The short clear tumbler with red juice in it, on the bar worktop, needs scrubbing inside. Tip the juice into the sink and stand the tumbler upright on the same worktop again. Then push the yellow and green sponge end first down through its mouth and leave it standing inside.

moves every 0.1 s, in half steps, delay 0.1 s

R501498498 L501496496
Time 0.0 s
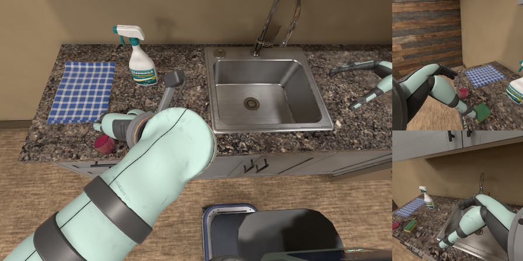C565 R586579317422561493492502600080t513490603i518589604m503590605e683594287 L469582298491577563599502512081t513510603i518411604m503411605e456546212

L501500498501500498500
L499508502499496489500
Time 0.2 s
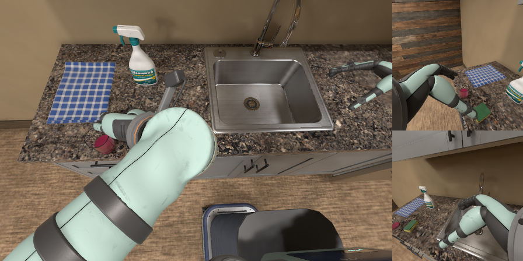C565 R586579317422562492492502600080t513490603i518589604m503590605e683594287 L469582298492577563599501512081t513510603i518411604m503411605e456546212

L499524508496490475500e491510520
L499542516491482459500e487516532
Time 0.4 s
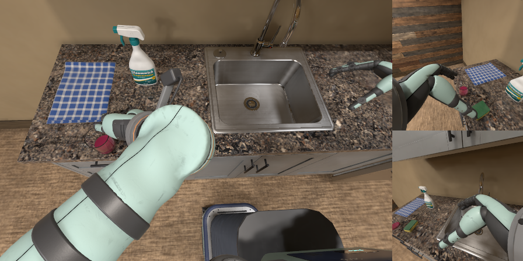C565 R586579317422561493492502600080t513490603i518589604m503590605e683594287 L469587300498579561598488518081t513510603i518411604m503411605e455547214

L499558521488472441500e479528537
L499570521487462428500e474542540
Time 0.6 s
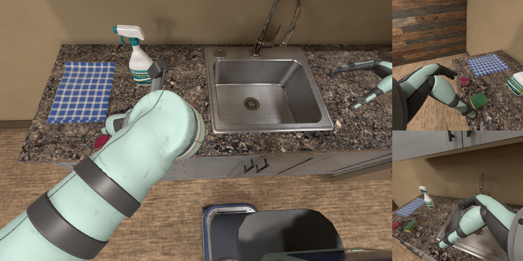C565 R586579317422561492492502600080t513490603i518589604m503590605e683594287 L470592302508581558592472526081t513510603i518411604m503411605e453550218

R501496496 L498578518484450416500e469554536
L494580513482438405500
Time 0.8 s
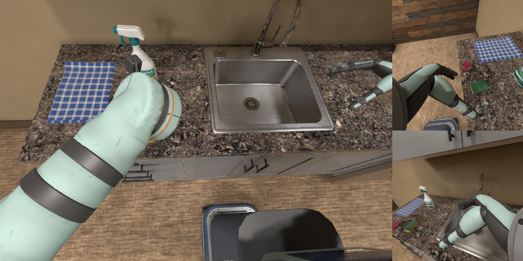C565 R586579317421561492492502600080t513490603i518589604m503590605e683594287 L470603305526578556564442550081t513510603i518411604m503411605e450556222

L483576507481428401500e467578510
L467570504480416398500e470584496
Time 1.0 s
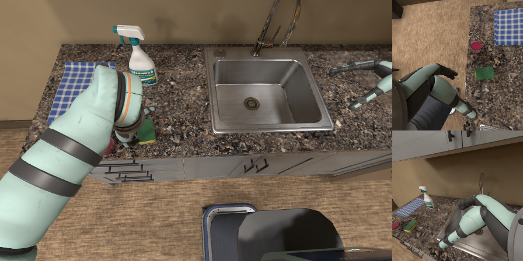C565 R586579317421561492492502600080t513490603i518589604m503590605e683594287 L469610306536572559533431564081t513510603i518411604m503411605e446565224

L446560496477408399500e475582479
L422550486480404404500e482578460
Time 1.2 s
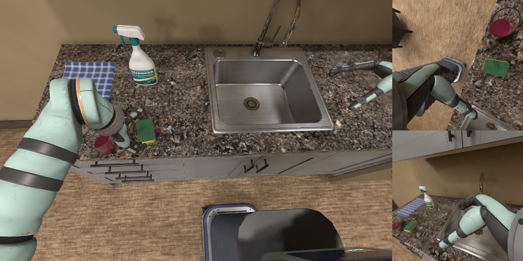C565 R585579317422562492492502600080t513490603i518589604m503590605e683594287 L463616306541562567481434573081t513510603i518411604m503411605e443574222

L398542476482402411500e489570446
L384532462485406421500e497550442
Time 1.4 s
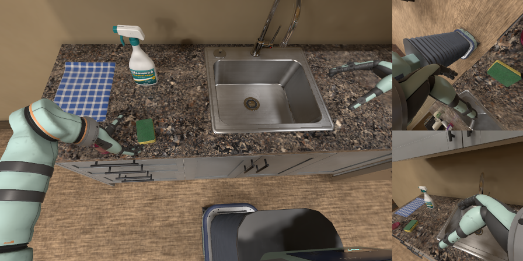C565 R585579317422562492492502600080t513490603i518589604m503590605e683594287 L448622303531553579426461555081t513510603i518411604m503411605e442582216

L380524448489414433500e502538439
L387516442493426447500e504534444
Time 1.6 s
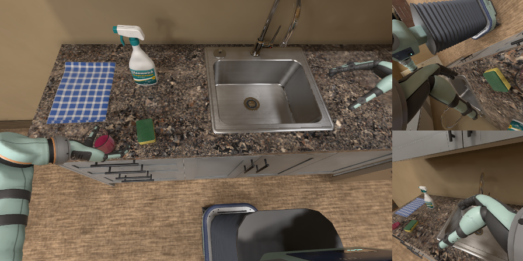C565 R585579316422562492492502600080t513490603i518589604m503590605e683594287 L433625297517551585406483529081t513510603i518411604m503411605e442586209

L405510444497440461500e505518455
L433504454498458476500e506510464
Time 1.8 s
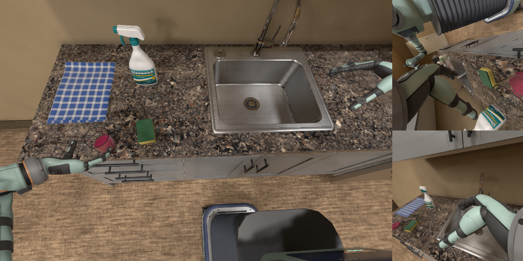C565 R585579316422562492492502600080t513490603i518589604m503590605e683594287 L425626293508550586401495512081t513510603i518411604m503411605e442589203

L465500473500478487500e505504480
L489498490501492496500e503500492
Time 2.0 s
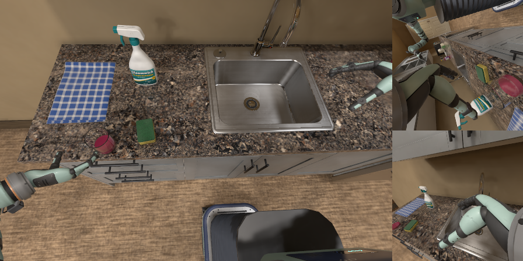C565 R585579316422562492492502600080t513490603i518589604m503590605e683594287 L420626289502550587400501502081t513510603i518411604m503411605e443589201

Le501502498
hold
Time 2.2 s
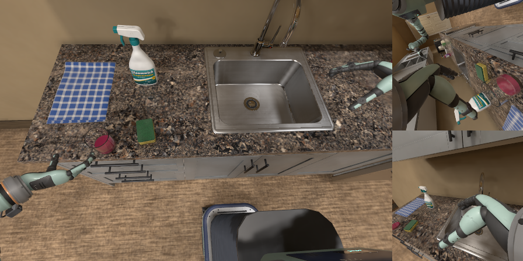C565 R585579317422562492492502600080t513490603i518589604m503590605e683594287 L420626289502550587400500502081t513510603i518411604m503411605e443589201

hold
hold
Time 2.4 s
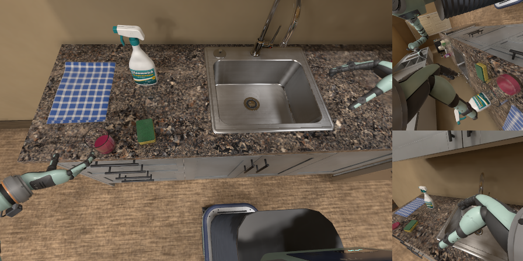C565 R585579317422562492492502600080t513490603i518589604m503590605e683594287 L420626289502550587400500502081t513510603i518411604m503411605e443589201

hold
L505494498
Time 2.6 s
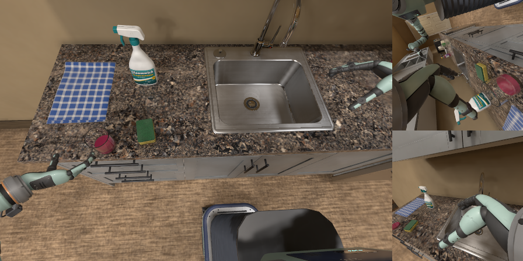C565 R585579316422562492492502600080t513490603i518589604m503590605e683594287 L420626289502550587400500502081t513510603i518411604m503411605e443589201

L505492498
hold
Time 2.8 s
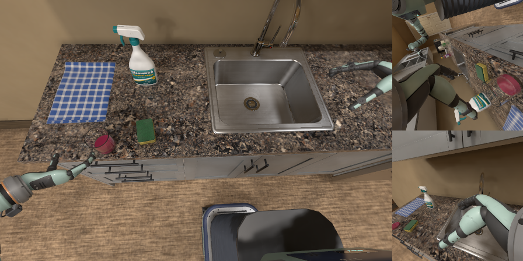C565 R585579316422562492492502600080t513490603i518589604m503590605e683594287 L420626289502550587400500502081t513510603i518411604m503411605e443589200

hold
L504506501
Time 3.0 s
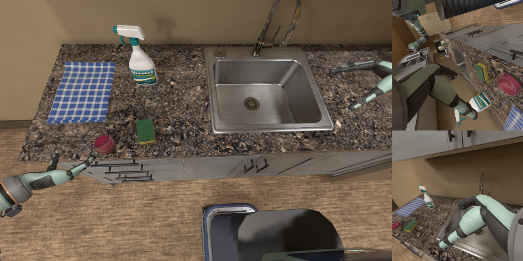C565 R585579316422562492492502600080t513490603i518589604m503590605e683594287 L420626289502550587400500502081t513510603i518411604m503411605e443589200

L504522508
L504542514
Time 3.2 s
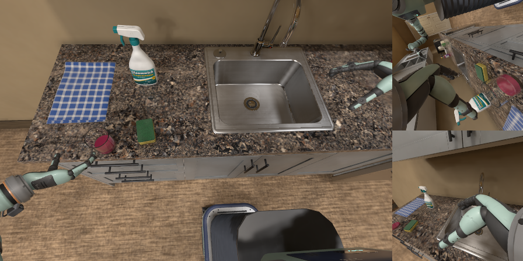C565 R585579316422562492492502600080t513490603i518589604m503590605e683594287 L420629290502550587400500502081t513510603i518411604m503411605e443591201

L502558520
L501566522
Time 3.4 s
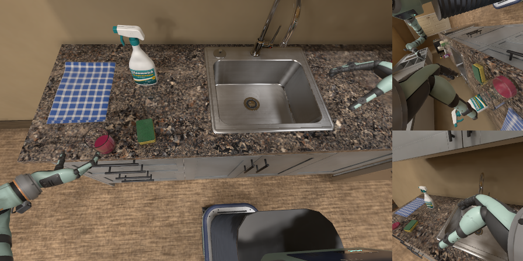C565 R585579316422562492492502600080t513490603i518589604m503590605e683594287 L420637293502550587400500503081t513510603i518411604m503411605e442594204

L500570523
L503568528
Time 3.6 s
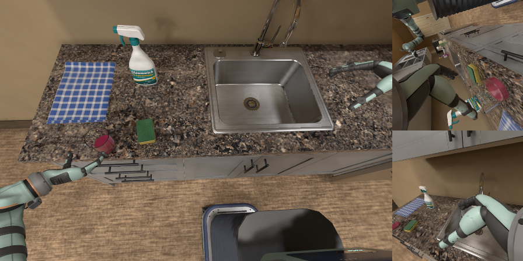C565 R585579317422562492492502600080t513490603i518589604m503590605e683594287 L420644296502550587400500503081t513510603i518411604m503411605e442600208

L503560535
L503546541
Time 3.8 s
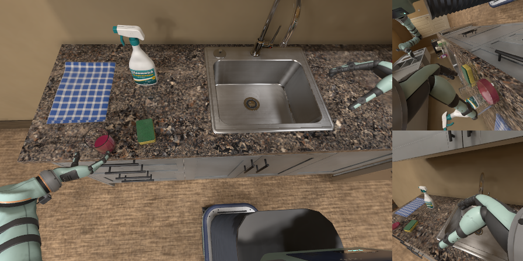C565 R585579316422562493492502600080t513490603i518589604m503590605e683594287 L420651300503550587400500503081t513510603i518411604m503411605e443605213

L504534544
L504522544
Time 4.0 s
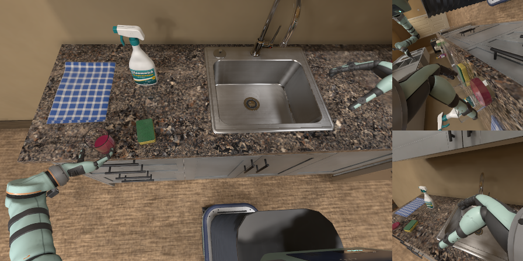C565 R585579317422562493492502600080t513490603i518589604m503590605e683594287 L420655305503550587400500503081t513510603i518411604m503411605e443610219

L503512539t500498501i500502501m500503500
L503504528t500492501i500508501m500508500
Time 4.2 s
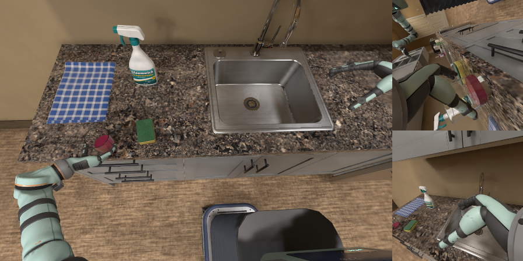C565 R585579317422562492492502600080t513490603i518589604m503590605e683594287 L421657310503550587400500503081t513510603i518411604m503411605e444612224

L502500518t500489501i500511501m500512500
Lt500488500i500512500m500512500
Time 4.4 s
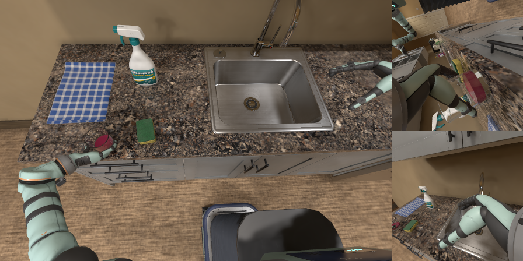C565 R585579317422562492492502600080t513490603i518589604m503590605e683594287 L421658312502550587400500503071t513504604i518420605m503419605e445613227

Lt500497501i500499500m500498500
Lt500487502i500504502m500500501
